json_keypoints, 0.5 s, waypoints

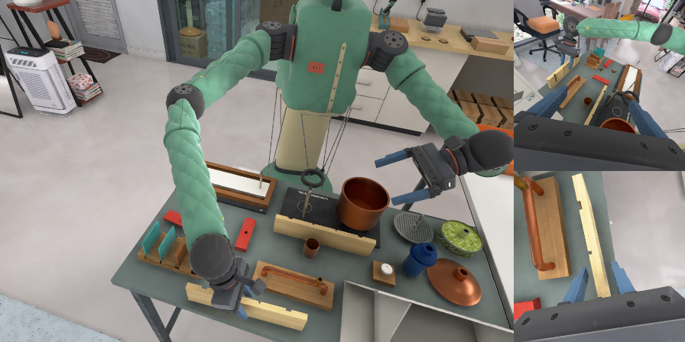R 1046 -233 818, 5 36 -93, 99 -15 -1, 42. L 825 77 1068, 7 -86 -50, -99 -10 3, 110. Base. Camera 1319 -223 1525, -73 -2 -69, -8 99 6
{"right": {"points": [1040.2, -275.4, 930.3, 1014.8, -228.1, 818.5, 1076.4, -237.3, 818.0]}, "left": {"points": [815.9, 180.6, 1128.0, 759.9, 70.4, 1070.2, 889.2, 83.7, 1065.8]}, "base": [0.0, 0.0, 0.000]}

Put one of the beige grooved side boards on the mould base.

{"right": {"points": [1039.3, -275.2, 930.3, 1035.8, -231.5, 818.1, 1055.6, -234.4, 818.1]}, "left": {"points": [815.7, 180.6, 1128.0, 759.8, 70.4, 1070.1, 889.0, 83.8, 1065.9]}}
